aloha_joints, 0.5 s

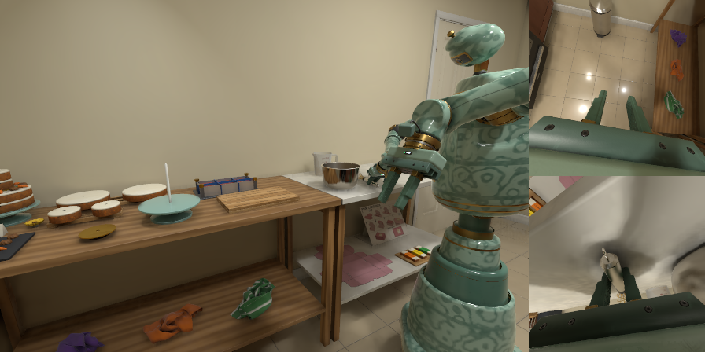R joints 68 43 -108 121 76 -133 11, 386 -277 866, 39 -54 -75, 81 59 0, 21. L joints 55 113 -69 126 78 -66 95, 327 574 1039, 37 37 -85, 72 -70 0, 36. Torso joints 370. Base. Camera 362 1166 1222, 41 -88 -22, -91 -42 -3
[0.967, 1.980, -1.199, 2.207, 1.355, -1.157, 1.659, 0.33, 1.195, 0.746, -1.886, 2.111, 1.323, -2.313, 0.194, 0.19, 0.370, 0.000, 0.000, 0.000]

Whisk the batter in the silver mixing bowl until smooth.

[0.967, 1.980, -1.198, 2.207, 1.356, -1.158, 1.659, 0.33, 1.403, 0.842, -1.752, 2.273, 1.724, -2.383, 0.228, 0.00, 0.370, 0.000, 0.000, 0.000]
